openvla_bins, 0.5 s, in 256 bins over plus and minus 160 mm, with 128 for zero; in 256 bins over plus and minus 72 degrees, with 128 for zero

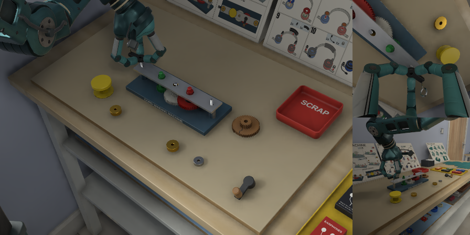R -84 -136 1257, 10 68 73, -89 -26 37, 17, tips 0 -17 136, 15 9 136, -14 8 136. Base. Camera 894, -9 -68 -72

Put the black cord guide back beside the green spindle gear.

129 132 132 129 133 133 4 128 128 128 128 128 128 128 128 128 128 128 128
